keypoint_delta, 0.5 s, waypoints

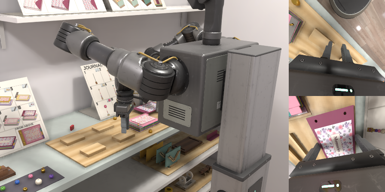R 36 614 1645, -3 100 3, -74 -5 67, 110. L -74 563 1232, 0 100 0, -21 0 -98, 29. Base. Camera 1466, 0 32 95, 100 -1 0

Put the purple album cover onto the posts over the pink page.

R497490503499494499513505486 L500501500 B500500500
